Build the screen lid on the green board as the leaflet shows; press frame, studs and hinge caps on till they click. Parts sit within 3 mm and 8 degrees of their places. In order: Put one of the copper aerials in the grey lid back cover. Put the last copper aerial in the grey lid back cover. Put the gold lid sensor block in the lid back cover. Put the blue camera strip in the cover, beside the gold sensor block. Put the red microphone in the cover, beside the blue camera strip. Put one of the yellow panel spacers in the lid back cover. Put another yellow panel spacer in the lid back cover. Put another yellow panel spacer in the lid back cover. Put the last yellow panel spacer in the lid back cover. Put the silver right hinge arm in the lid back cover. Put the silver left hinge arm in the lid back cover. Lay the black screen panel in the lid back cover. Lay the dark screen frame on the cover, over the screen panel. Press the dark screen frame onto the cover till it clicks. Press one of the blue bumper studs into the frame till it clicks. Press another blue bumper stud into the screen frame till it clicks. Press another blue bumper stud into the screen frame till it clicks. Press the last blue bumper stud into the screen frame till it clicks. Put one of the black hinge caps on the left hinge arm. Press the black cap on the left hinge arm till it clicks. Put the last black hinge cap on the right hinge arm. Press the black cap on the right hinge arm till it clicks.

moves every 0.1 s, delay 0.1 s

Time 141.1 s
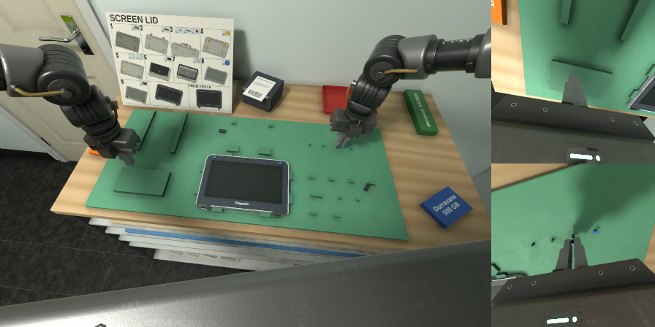C558 R575648363499600500599501489006e612545327 L417639340500600500599500489000e379535307 E493558

R474492486
R464496481
R455498476e475498513
R450499473
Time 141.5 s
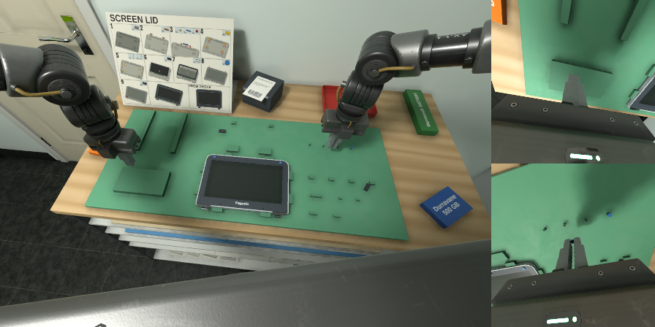C558 R564644357500600500599500489006e609543329 L417639340500600500599500489000e379535307 E493558

R447499471500500500500
R447500470
R447500471
R447500471e450504513
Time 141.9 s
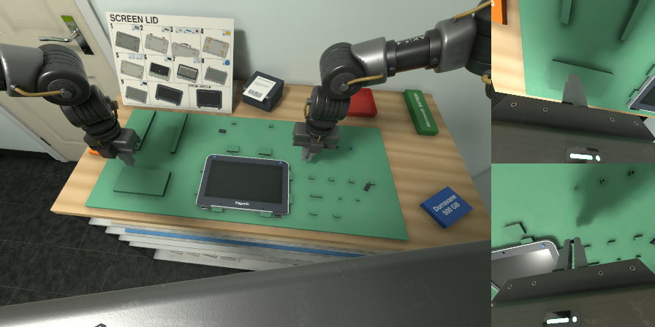C558 R542644345500600500599500489006e594544336 L417639340500600500599500489000e379535307 E493558

R446500470e445502511
R446500471
R447500471
R448500471
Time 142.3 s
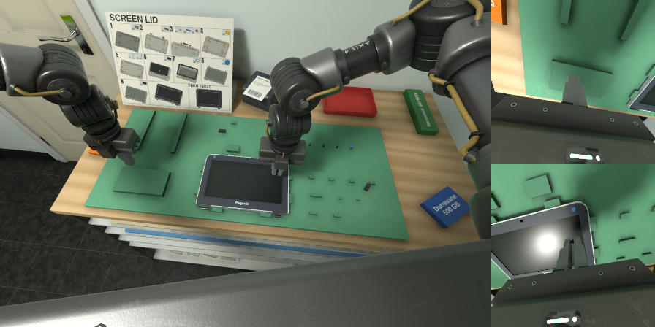C558 R519644333500600500599500489006e572545341 L417639340500600500599500489000e379535307 E493558

R447500470
R449500472
R453501474e448503491
R461506478
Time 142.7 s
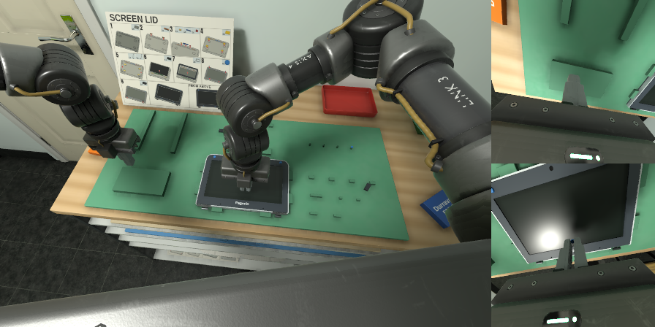C558 R497644321500600500599500488006e548548340 L417639340500600500599500489000e379535307 E493558

R470511483
R480512489
R488509493
R494505497
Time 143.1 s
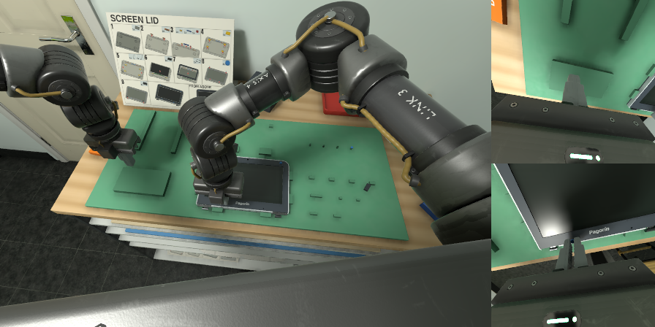C558 R483648313500600500599500489006e533552336 L417640340500600500599500489000e379535307 E493558

hold
hold
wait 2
R501501500
hold
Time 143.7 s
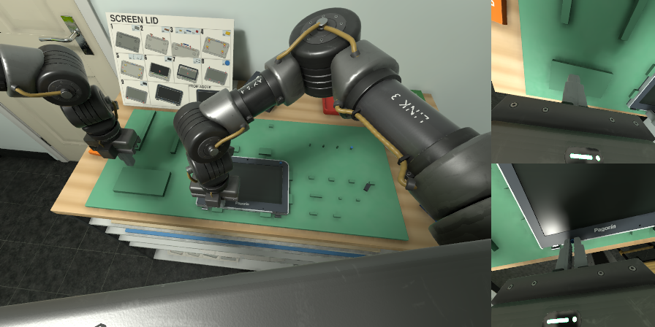C558 R481649312500600500599500489006e531554336 L417640340500600500599500489000e379535307 E493558

hold
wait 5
R500501500
R500502500
R500503500
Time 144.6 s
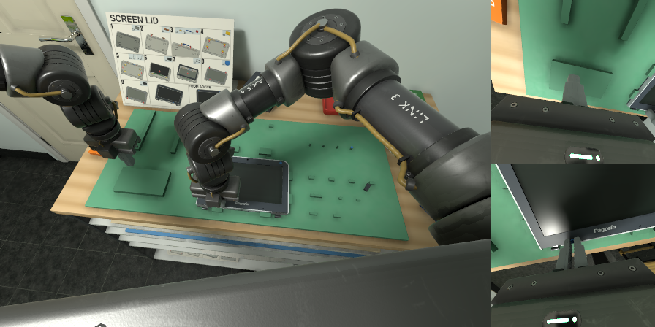C558 R482650312500600500599500489006e531554336 L417640340500600500599500489000e379535307 E493558

R500503500
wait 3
R500502500
R500503500
R500505500
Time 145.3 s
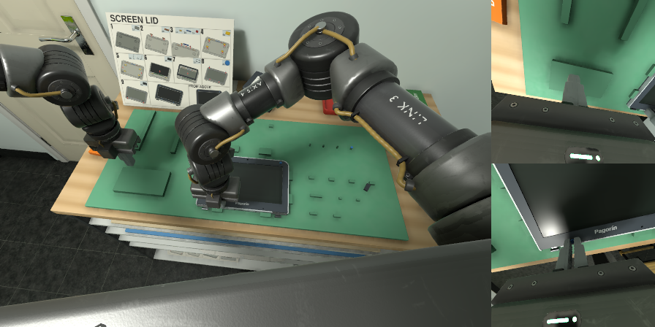C558 R482651312500600500599500489006e531555336 L417640340500600500599500489000e379535307 E493558

R500506500
R500506500
R500506500
hold
hold
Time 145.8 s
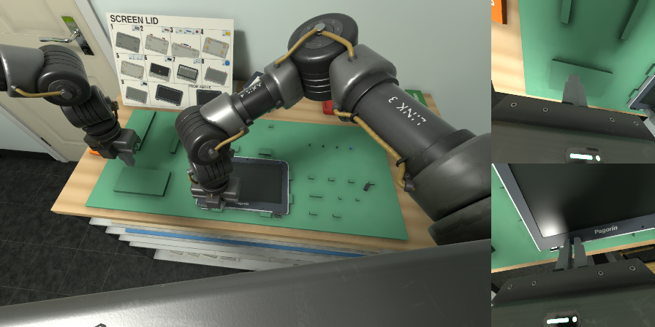C558 R482651313500600500599500489006e531555336 L417640340500600500599500489000e379535308 E493558

R500503500
R500500500500500500510
R500500500500500500508
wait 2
R500500500
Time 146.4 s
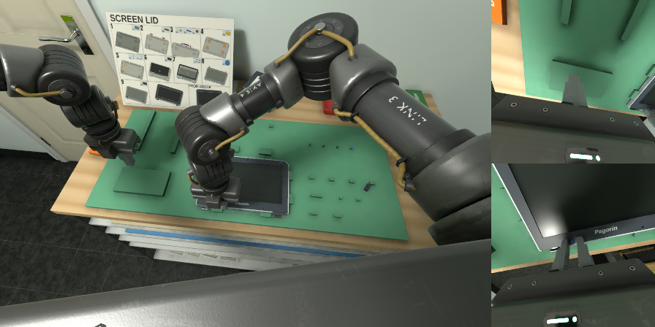C558 R482651312500600500599500489015e531555335 L417640340500600500599500489000e379535307 E493558

hold
hold
R500493500
R501486501500500500506
R505484502
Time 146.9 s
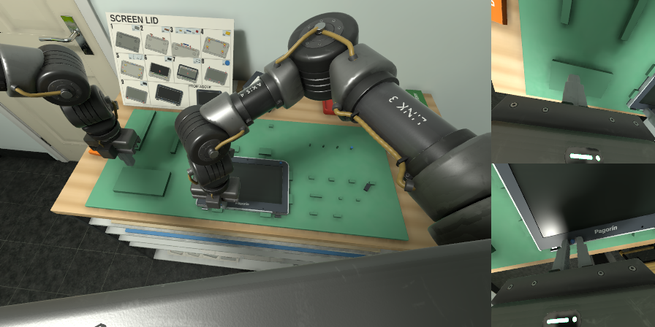C558 R482650312500600500599500489015e531554335 L417640340500600500599500489000e379535307 E493558

R511486504
R520490510
R530496514
R542499520e543493510
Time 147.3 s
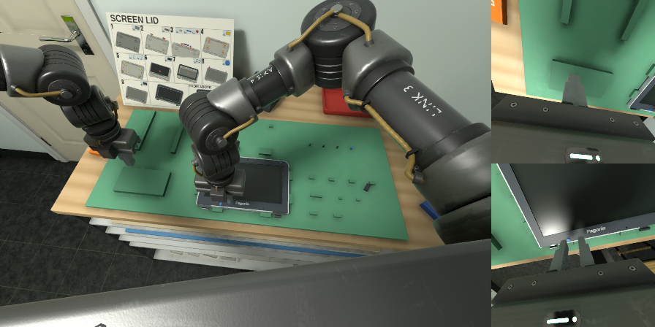C558 R486644315500600500599500489021e537550338 L417640340500600500599500489000e379535307 E493558

R551500524e553491510
R556500526
R558500527
R559500528
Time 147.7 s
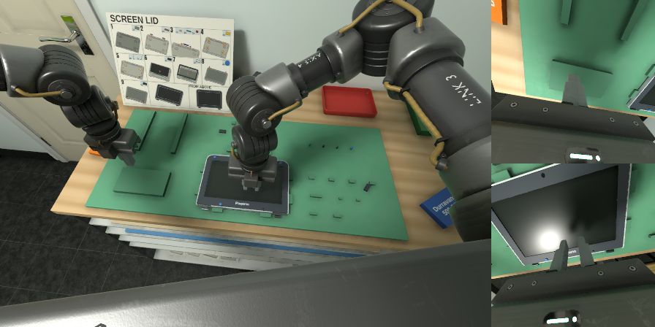C558 R506644324499600500599501489021e558547341 L417640340500600500599500489000e379535307 E493558

R558500527
R558500527
R559500527e557493486
R558500527
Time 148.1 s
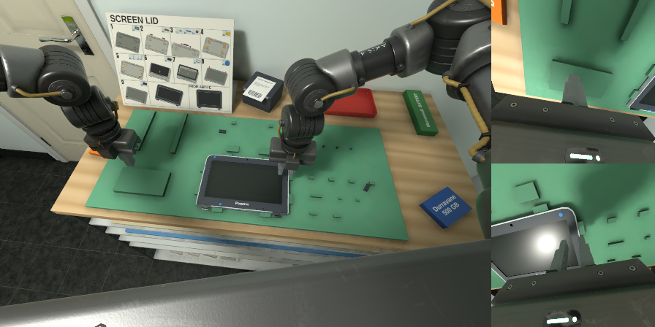C558 R532644336499600500599501489021e585546338 L417640340500600500599500489000e379535307 E493558

R558500528
R558500528
R559500528
R557500527e532495481
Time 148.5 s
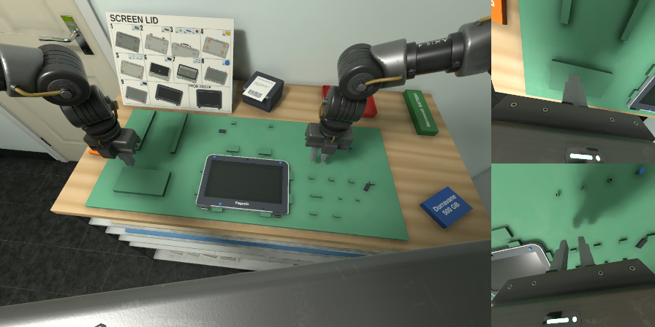C558 R557644348499600500599501489021e607544330 L417639340500600500599500489000e379535307 E493558

R553500525
R545504521
R536509517
R524511512
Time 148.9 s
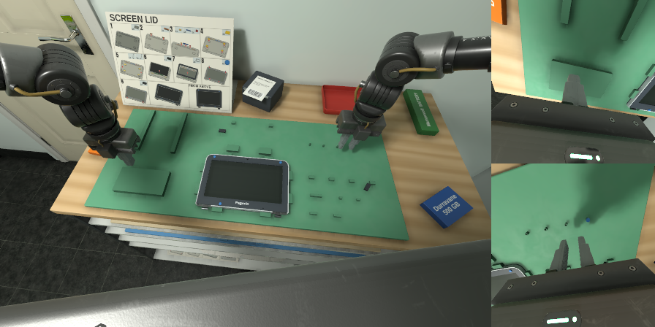C558 R579644358499600500599501489021e618543323 L417639340500600500599500489000e379535307 E493558

R515509507
R507505503
hold
hold
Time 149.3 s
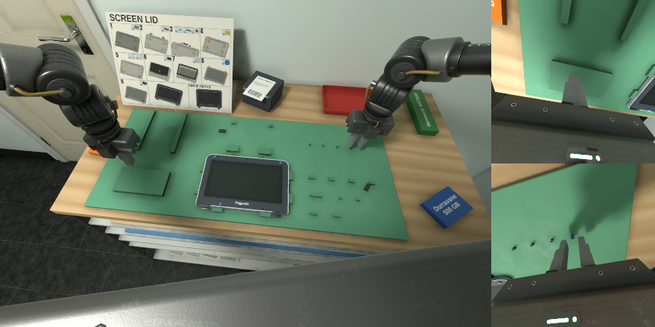C558 R587648361500600500599500489021e620545322 L417639340500600500599500489000e379535307 E493558

hold
R500500500
R500501500
R500505500
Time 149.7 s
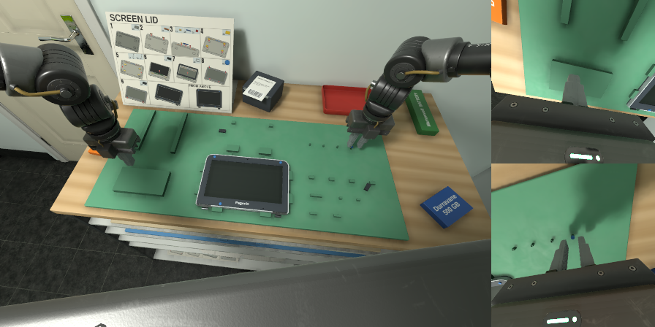C558 R587648361500600500599500489021e620545322 L417639340500600500599500489000e379535307 E493558

R500508500
R500508500
R500506500
hold
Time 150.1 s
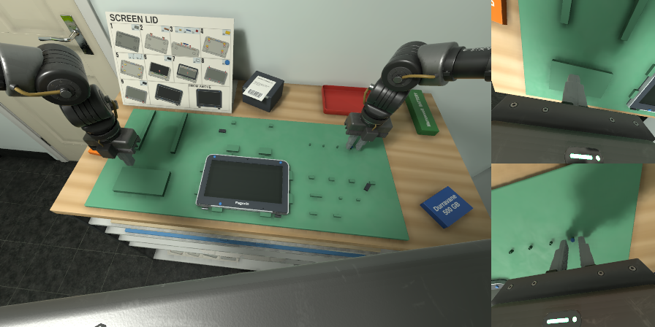C558 R587651361500600500599500489021e619547322 L417639340500600500599500489000e379535307 E493558

hold
R500500499500500500479
hold
R500500500
hold
